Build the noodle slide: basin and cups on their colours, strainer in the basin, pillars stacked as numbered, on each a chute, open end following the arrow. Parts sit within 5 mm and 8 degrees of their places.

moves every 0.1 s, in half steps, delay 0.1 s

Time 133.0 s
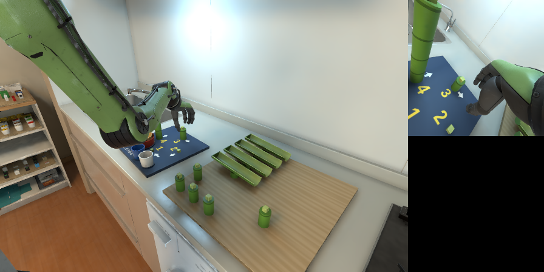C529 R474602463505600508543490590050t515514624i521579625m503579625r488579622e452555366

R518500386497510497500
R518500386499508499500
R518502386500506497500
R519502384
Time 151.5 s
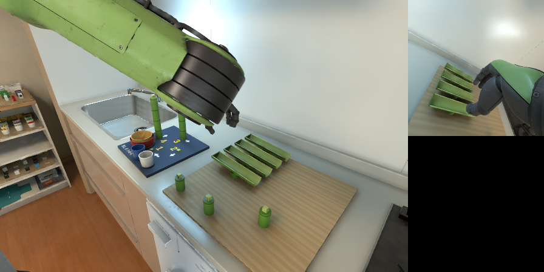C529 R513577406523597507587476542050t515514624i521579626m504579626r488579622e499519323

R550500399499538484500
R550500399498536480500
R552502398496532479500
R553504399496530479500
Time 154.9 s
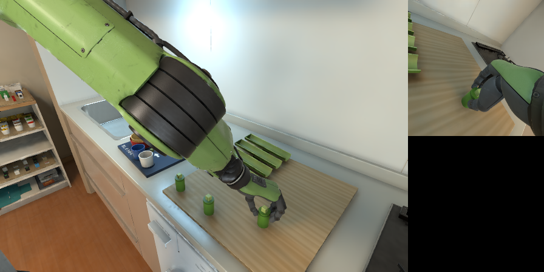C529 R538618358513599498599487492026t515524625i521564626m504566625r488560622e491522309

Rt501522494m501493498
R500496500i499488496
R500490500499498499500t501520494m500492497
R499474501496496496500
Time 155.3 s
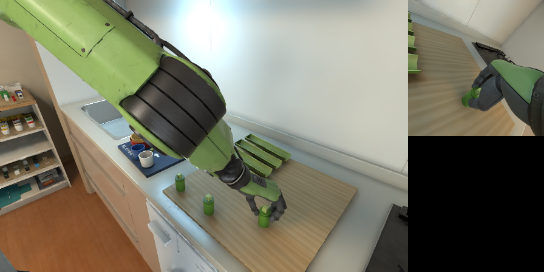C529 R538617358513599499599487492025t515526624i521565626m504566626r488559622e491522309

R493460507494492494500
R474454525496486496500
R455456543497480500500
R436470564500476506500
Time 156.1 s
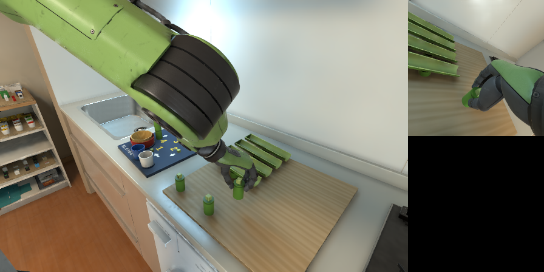C529 R520607376509600500598491520024t515526624i521565625m504566625r488559622e495517310

R426500576501460510500
R428500575501460507500t501522493m501492497
R426500573501460507500t501521494
R426500571503460506500
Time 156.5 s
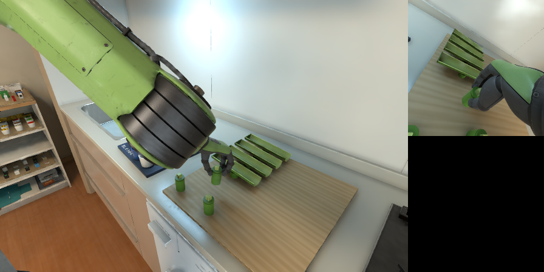C529 R505607392503600501588497547024t515526624i521565625m504566625r488559622e489528311

R426498571503458503500
R422498572504458502500
R419500575506460500500
R415500576507462499500
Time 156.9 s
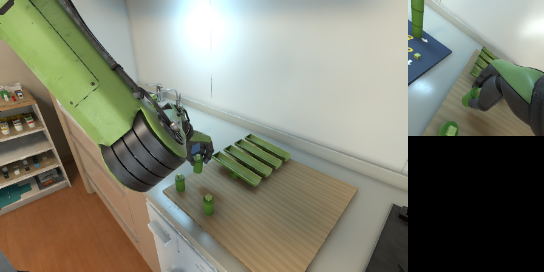C529 R489607407500600504571497570024t515526625i521565625m504566625r488559622e479539315

R414500577507462499500
R412500579507464496500
R414500577507466496500t501522493
R412500579506470497500t501521494
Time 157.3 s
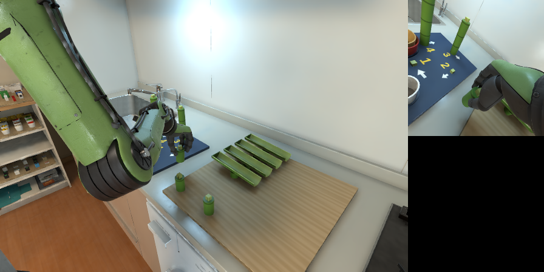C529 R472606424501600508550492586024t515526625i521565625m504566625r488559622e464552323

R412500579506472497500
R412498579506472497500
R412500579504472496500t502523492i500487496
R412502579504474499500t502526491i500485495m500491497
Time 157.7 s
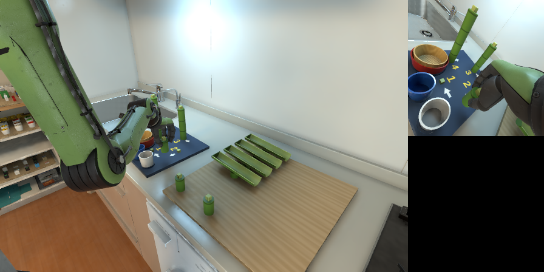C529 R454606440501599512531488594024t515526625i521565625m504566625r488559622e447560336

R416508575504476499500t502523493i499487496
R438524557502480496500t502525492i499485495m500490497
R461536535499484496500t502528490i498484494m501489496
R481528515497492497500
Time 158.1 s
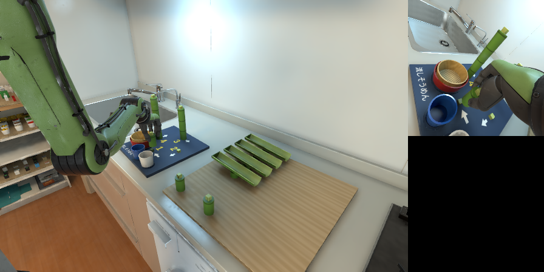C529 R440610454501599514516486598024t515527624i522565625m503566626r488559622e433562349

Rt502525492i499486496m501491497
Rt501520494i500488496m501492497
R500500497500500500500
R499502499
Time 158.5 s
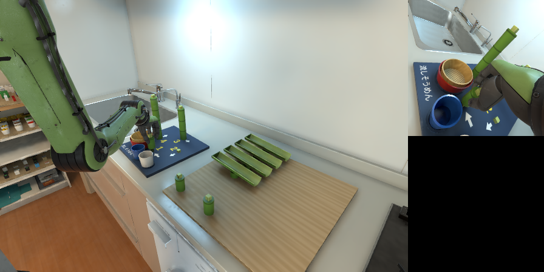C529 R439612455502599513513487598024t515527624i522565625m504566626r488559622e431562352

R497504500499498499500m500492497
R497508500496496498500
R497508500
R499508499
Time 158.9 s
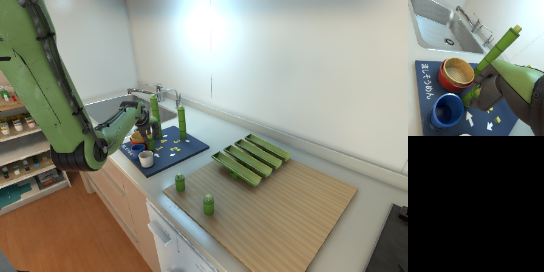C529 R438613455502599511511489599024t515527624i522564625m504566626r488559622e431562352

R499510499
R500512500
R500512500
R499512499
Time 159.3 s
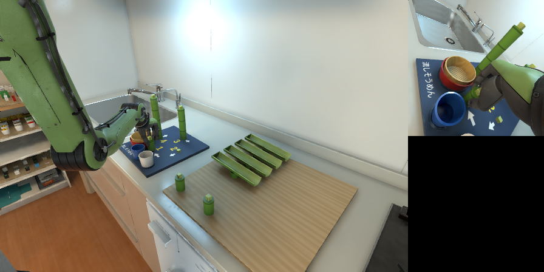C529 R438615455502599511511489599024t515527624i522564625m504566625r488559622e431562353

R499514499t502522493
R500516500t502524492i498486496m501491497
R501518499t503527491i498484495m501490497
R500520497t503528490m501489496
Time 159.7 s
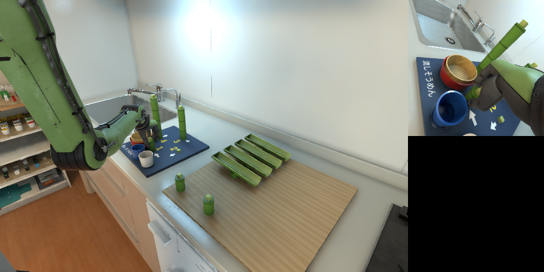C529 R438617455502599512511488599024t515527624i522565625m504566625r488559622e431562353

R500518497i499483494
R499514499
hold
hold
Rt502518495i499489497m500493498
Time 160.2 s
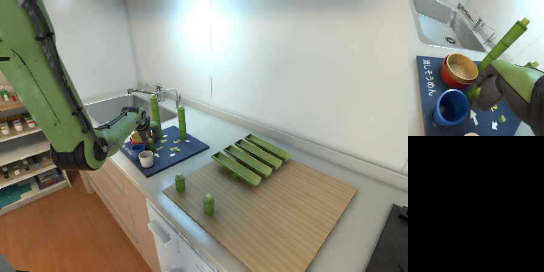C529 R438618455502599512511488599024t515527624i521565625m503567625r488559622e431562353

R500512500t500504499i500497499m500498499
R501510499t500499500i500501500m500501500r500501500
R500506497t500498500i500502500m500503500r500503500
R500494497t500497500i500503500m500504500r500504500
R500476500t500495500i500505500m500505500r500507500
R500456500i499506500m501505500r500510500
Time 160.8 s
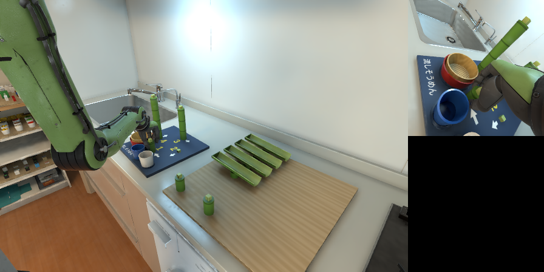C529 R438617455502599511511489599031t515524624i522568625m503570625r488563622e431562353

R500450500m501502500r500510500
R500466500i500502500
Rm500499500
Ri500499500
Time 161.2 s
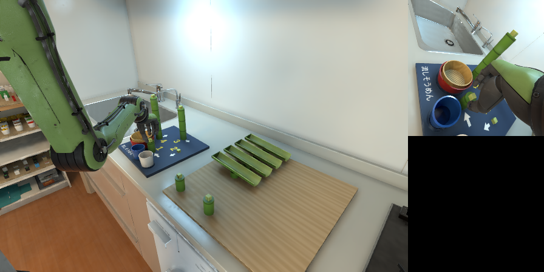C529 R438610455502599511511489599038t515521624i521573626m504573625r488573622e431562352

R500500500
R501496499500502500500t500496500i500504500m500504500r500504499
R512478486500508503500t500494500i500506500m500506500r500506499
R523458469500514506500t500495500r500505500
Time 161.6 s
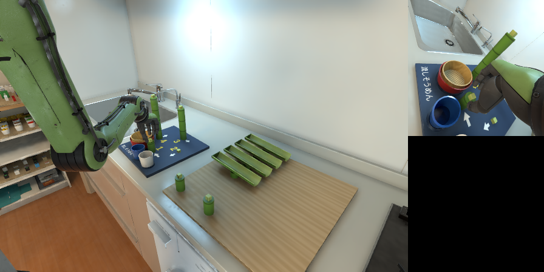C529 R438609455502599511512489599041t515519624i521575626m504575625r488575622e431562352

R536438451498520507500
R545428440497524508500
R552426433496528507500
R555432430496532507500
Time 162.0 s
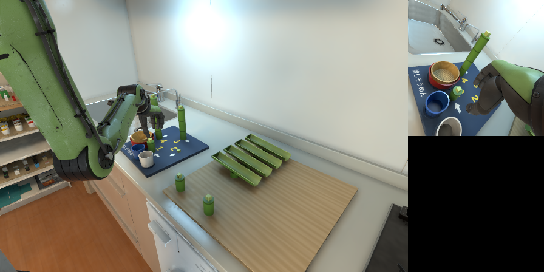C529 R446596444499599510528491596049t515515624i521579626m504579625r487579622e437562344

R557440426496534507500
R560446423494538506500
R561456422494538503500
R558466425494538503500
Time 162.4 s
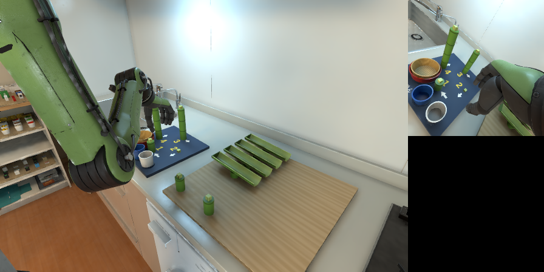C529 R457584429496600508551495586049t515515624i521579626m504579625r487579622e452559334

R554480429493540501500
R552486433493540501500
R549494436493540501500
R547498439494540500500
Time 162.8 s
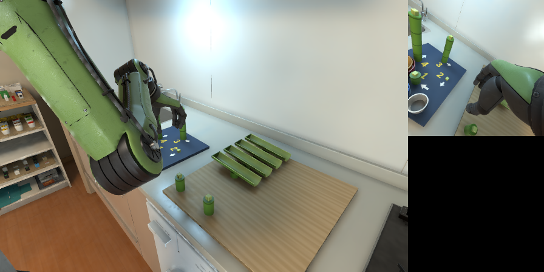C529 R468580414497600505573499569049t515515624i521579626m504579625r487579622e467550325

R547500439496540498500
R545498440496538496500
R544500441496538496500
R544500441497540494500
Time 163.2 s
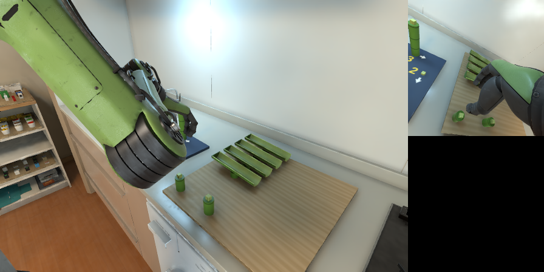C529 R478579401499600502589500546049t515515624i521579626m504579625r487579622e478541318

R542500440497540491500
R541498439496538490500
R542498437497536489500
R547500436497536486500
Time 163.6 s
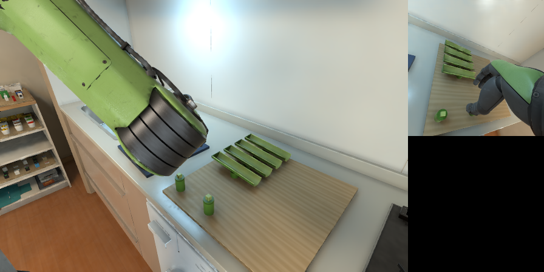C529 R487580389505600500598495520049t515515624i521579626m504579625r487579622e486533314

R549508436496536484500
R547518439497538486500
R541540444500538492500
R532564453501538499500
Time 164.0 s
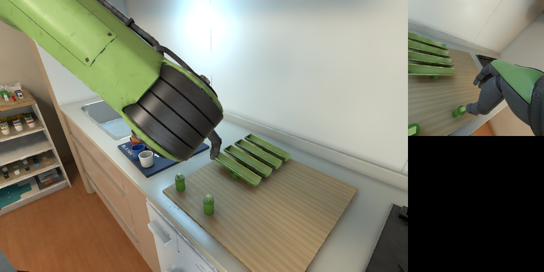C529 R497582376514599497599486494049t515515624i521579626m504579625r487579622e491525311

R522586468506536506500
R512596483510532510500
R506590494510526510500
R501572499505518509500
